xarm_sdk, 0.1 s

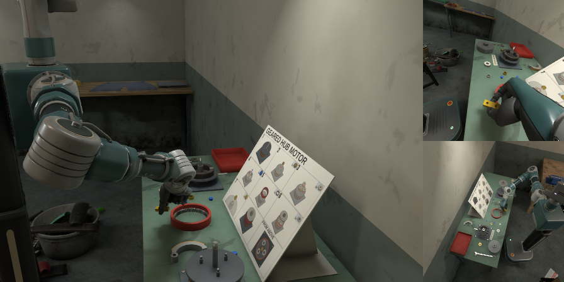R 294 -244 71, -27 25 -93, 70 72 -1, 0, tips 15 37 123, 16 59 125, 7 45 63, -11 43 56, -22 42 51. Base. Camera -41 -1104 585, 47 82 -32, 87 -50 1
arm.set_servo_cartesian([293.6, -243.5, 71.4, -179.4, -21.4, 135.5])
arm.set_gripper_position(0)
arm.move_thumb(15.1, 37.4, 123.2)
arm.move_index(15.8, 59.4, 124.9)
arm.move_middle(6.7, 45.1, 63.0)
arm.move_ring(-10.5, 42.7, 55.7)
arm.move_little(-22.0, 41.8, 50.7)
base.move(0.0, 0.0, 0.0)

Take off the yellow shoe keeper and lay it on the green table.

arm.set_servo_cartesian([260.7, -282.0, 59.6, -179.7, -26.7, 146.6])
arm.move_thumb(19.3, 70.2, 106.3)
arm.move_index(22.6, 25.7, 106.0)
arm.move_middle(6.6, 45.2, 63.0)
arm.move_ring(-10.7, 42.9, 55.4)
arm.move_little(-21.5, 41.8, 50.7)
base.move(0.1, -0.1, 0.0)
